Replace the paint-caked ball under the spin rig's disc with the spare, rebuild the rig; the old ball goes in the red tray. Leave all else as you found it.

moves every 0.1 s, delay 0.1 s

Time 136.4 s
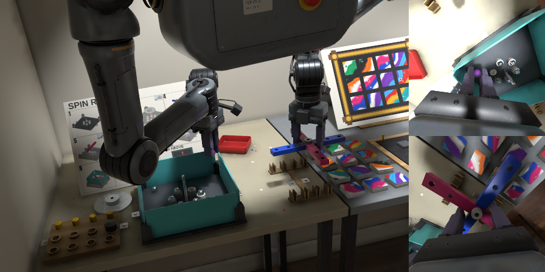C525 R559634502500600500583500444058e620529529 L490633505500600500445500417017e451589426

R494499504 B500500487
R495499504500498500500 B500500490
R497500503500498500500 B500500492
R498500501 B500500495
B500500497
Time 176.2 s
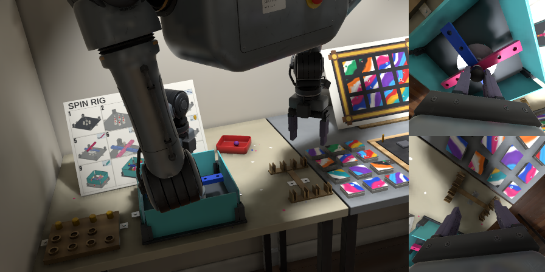C525 R559629502500600500583500445076e615520540 L469639485500600500561500579031e475589400

L500501501500543500515
L500501501500520500500
hold
hold
hold
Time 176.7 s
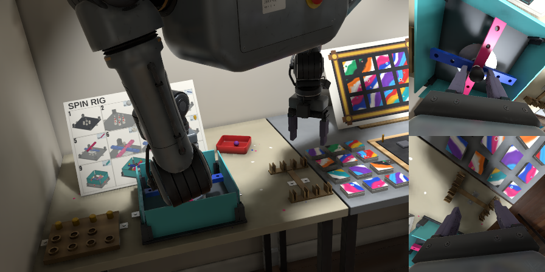C525 R559629502500600500583500445076e615521540 L469640485500600500592500539046e479588403

hold
L500499500500488500500
L500499500500466500500
L500500500500451500500
L499500500500447500500
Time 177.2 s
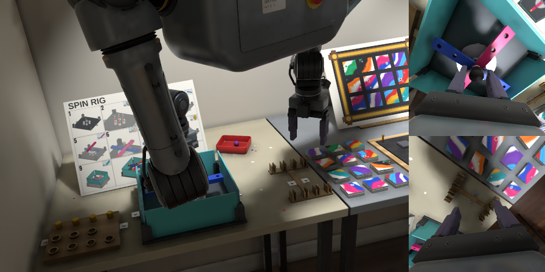C525 R559629502500600500583500445076e615520540 L469639485500600500573500568046e477588402

L500500500500447500500
L500500500500447500500
L500500500500447501500
L500500500500447501500
L500500500500446500500
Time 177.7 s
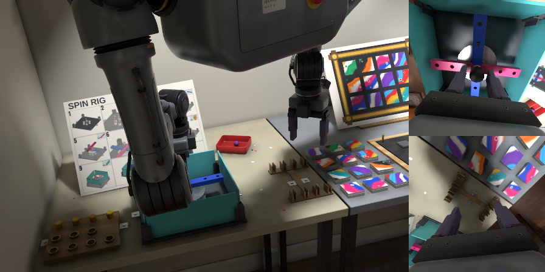C525 R559629502500600500583500445076e615520540 L469639485499600500480500598046e470589397

L500500500500447499500
L500500500500447500500
L500500500500447500500
L500500500500447500500
L500500500500447500500
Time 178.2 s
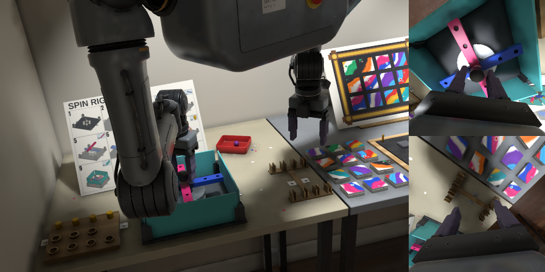C525 R559629502500600500583500445076e615520540 L469639485500600500406501533046e465589395

L500500500500447500500
L500500500500447500500
L500500500500447500500
L500500500500447500500
L500500500500447500500
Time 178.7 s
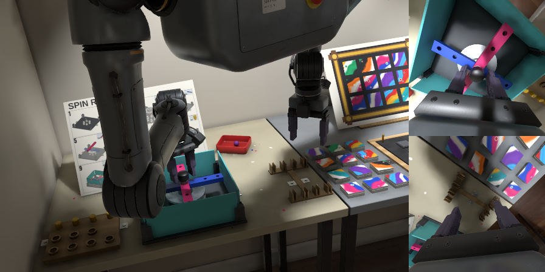C525 R559629502500600500583500445076e615520540 L469639485501600500422500437046e459589396

L500500500500447500500
L500500500500447500500
L500500500500447500500
L500500500500447500500
L500500500500447500500
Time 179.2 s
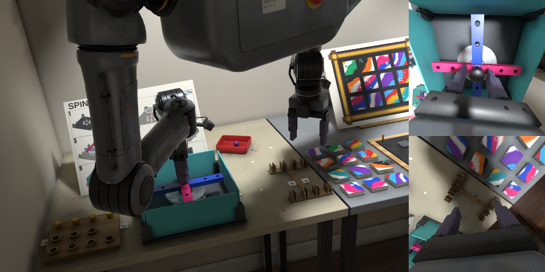C525 R559629502500600500583500445076e615520540 L469639485500600501514501401046e453589399

L500500501500447500500
L500500500499447500500
L500500500499447500500
L500500500500447500500
L500500500500458500460
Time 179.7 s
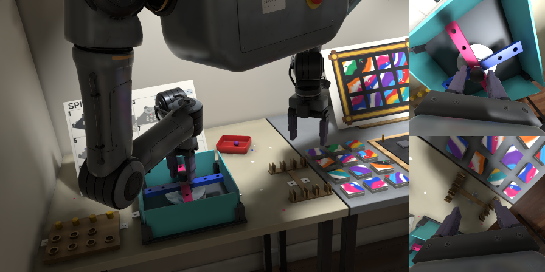C525 R559629502500600500583500445076e615520540 L469639485500600500592500460046e447588406

L500501500500479500460
L500500500500494500460
L501500500500500500460
hold
hold
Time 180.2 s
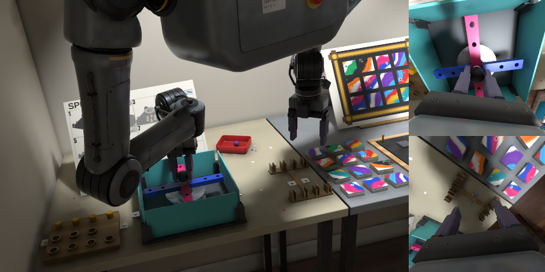C525 R559629502500600500583500445076e615520540 L469639485500600500599500489031e445588408

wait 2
L500500500500523500500
L500500500500546500500
L500500500500553500500
L500500500500553500500
L500500500500553500500
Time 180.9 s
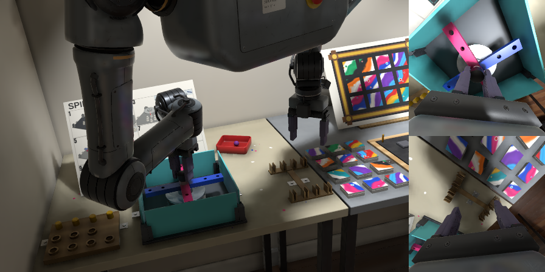C525 R559629502500600500583500445076e615520540 L469639485500600500579500438031e448589404

L500500500500553500500
L500500500500554500500
L500500500500554500500
L500500500500553500500
L500500500500553500500
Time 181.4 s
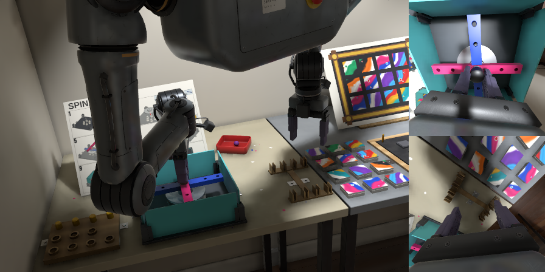C525 R559629502500600500583500445076e615520540 L469639485500600500488500401031e454589399

L500500501500554500500
L500500501500554500500
L500500501500553500500
L500500501500553500500
L500500501500553500500
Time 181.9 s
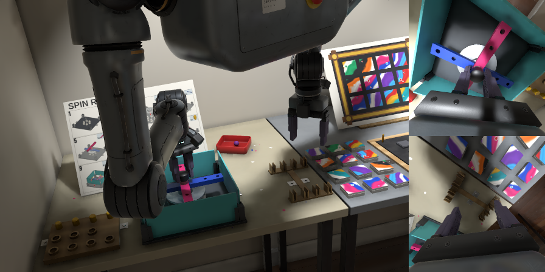C525 R559629502500600500583500445076e615520540 L469639485500600500409500459031e460589396

L500500501500553500500
L500500501500553500500
L500500501500554500500
L500500501500554500500
L501500501500553500500
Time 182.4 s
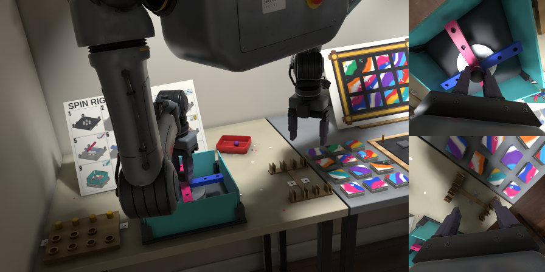C525 R559629502500600500583500445076e615520540 L469640485500600500418500557031e466589396

L501500501500553500500
L501500500500554500500
L501500500500554500500
L501500500500553500500
L501500500500553500500
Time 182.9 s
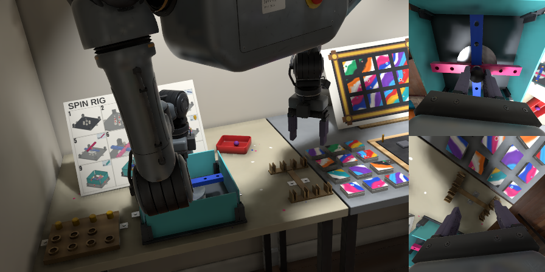C525 R559629502500600500583500445076e615520540 L469640485499600500507500600031e471589398

L501500500500554500500
L501500500500553499500
L501500500500549499515
L501500500500531500500
hold
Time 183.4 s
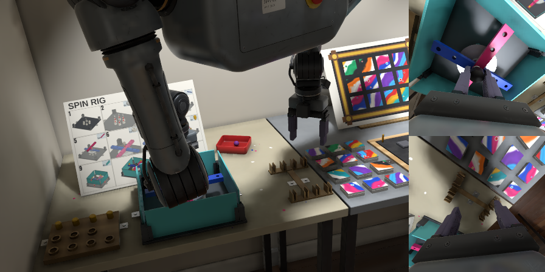C525 R559629502500600500583500445076e615520540 L469640485499600500588500548031e478588403

L500500500500501499500
L499500500500496499500
L500500500500477500500
L500500500500456500500
L499500500500448500500
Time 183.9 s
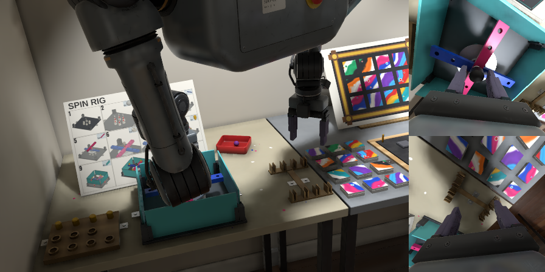C525 R559629502500600500583500445076e615520540 L469640485500600500585500552046e478588403

L500499500500447500500
L500500500500446500500
L500500500500446500500
L500500500500447500500
L500500500500447500500
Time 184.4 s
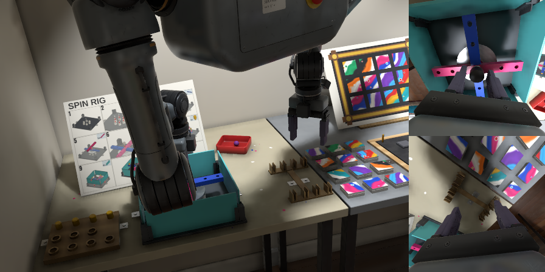C525 R559629502500600500583500445076e615520540 L469640485500600500500500600046e471589398

L500500500500447500500
L500500500500447500500
L500500500500447500500
L500500500500447500500
L500500500500447500500
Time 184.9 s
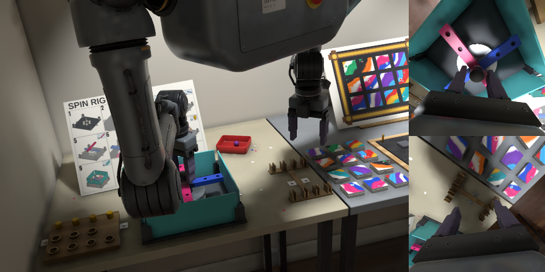C525 R559629502500600500583500445076e615520540 L469640485500600500414500552046e465589395

L500500500500447500500
L500500500500447500500
L500500500500447500500
L500500500500447500500
L500500500500447500500
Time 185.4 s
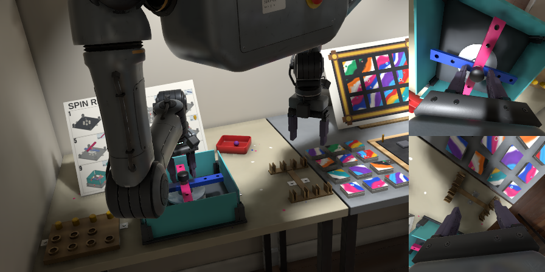C525 R559629502500600500583500445076e615520540 L469640485500600500411500454046e459589396

L500500500500447500500
L500500500500447500500
L500500500500447500500
L500500500500447500500
L500500500500447500500
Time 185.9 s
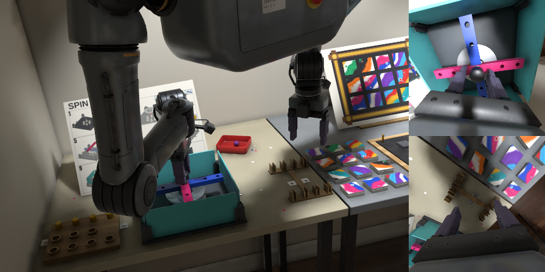C525 R559629502500600500583500445076e615520540 L469640485500600500494500400046e453589399

L500500500500447500500
L500500500500447500500
L500500500500447500500
L500500500500447500500
L500500500500450500460
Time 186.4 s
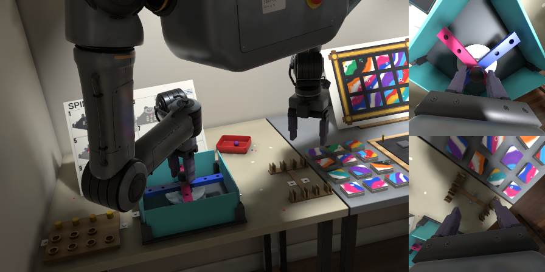C525 R559629502500600500583500445076e615520540 L469640485500600501582500442046e448589404

L500500500500468500460
L500500500499488500460
hold
hold
L500500500500501500467
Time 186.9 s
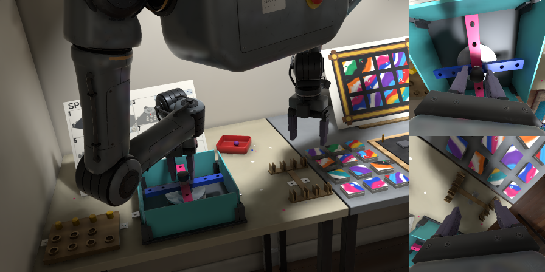C525 R559629502500600500583500445076e615520540 L469640485500600500599500489033e445588408

L500500500
hold
hold
L500500500500523500500
L500500500500545500500
L500500500500553499500
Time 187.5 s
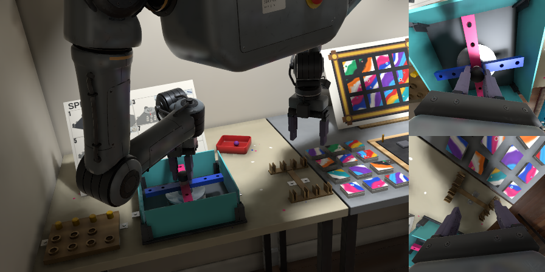C525 R559629502500600500583500445076e615520540 L469640485499600500597500474031e446588407

L500500500500554499500
L500500500500553500500
L500500500500553500500
L500500500500554499500
L500500500500553500500
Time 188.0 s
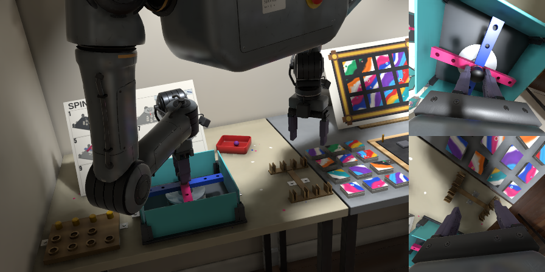C525 R559629502500600500583500445076e615520540 L469640485500600500529500404031e451589400

L500500500500553500500
L500500500499554500500
L500500500499554500500
L500500500499553500500
L500500500500553500500
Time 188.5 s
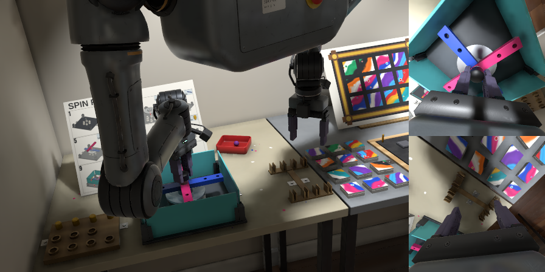C525 R559629502500600500583500445076e615520540 L469640485500600500432500426031e457589396

L500500500500553500500
L500500501500554500500
L500500501500554500500
L500500501500553501500
L500500501500553500500
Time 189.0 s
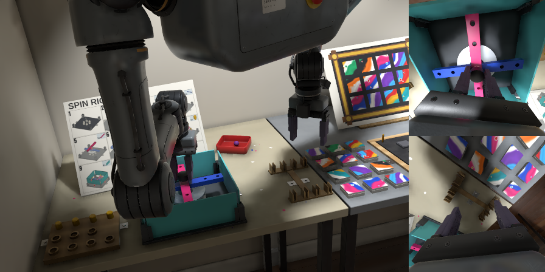C525 R559629502500600500583500445076e615520540 L469640485500600500402500520031e464589395

L500500501500553500500
L500500501500553500500
L500500500500553500500
L500500500501554500500e505499502
L501500500500554500500
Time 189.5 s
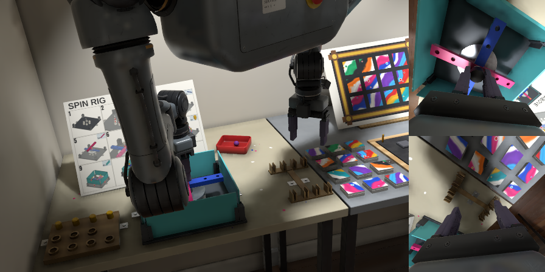C525 R559629502500600500583500445076e615520540 L469640485500600499466500594031e469589397

L501500500500553500500
L501500500501553500500
L501500500501554500500
L501500500500554500500
L501500500500549499515
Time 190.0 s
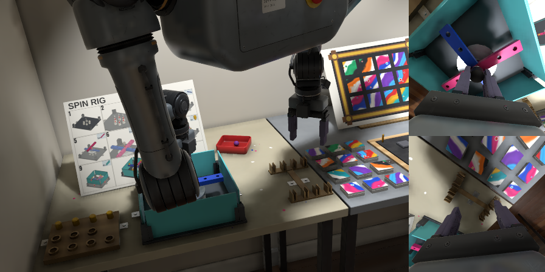C525 R559629502500600500583500445076e615520540 L469640485499600500563500577031e474589400

L501500500500530499500
L501500500500510500500
L500500500
hold
hold
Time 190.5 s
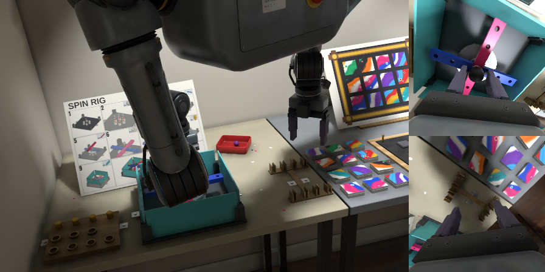C525 R559629502500600500583500445076e615520540 L469640485499600500592500540046e477588403

L500500500500496500500
L500500500500478500500
L500500500500457500500
L500500500500448500500
L500500500500447500500
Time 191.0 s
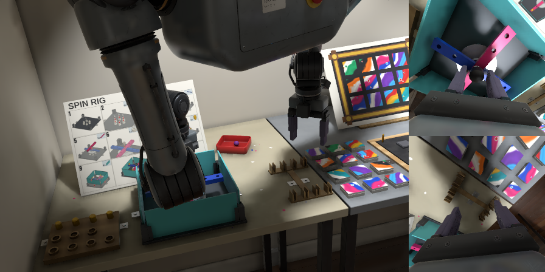C525 R559629502500600500583500445076e615520540 L469640485500600500573500568046e475589401

L500500500500447500500
L500500500500447500500
L500500500501447500500
L500500500501446500500
L500500500500447500500
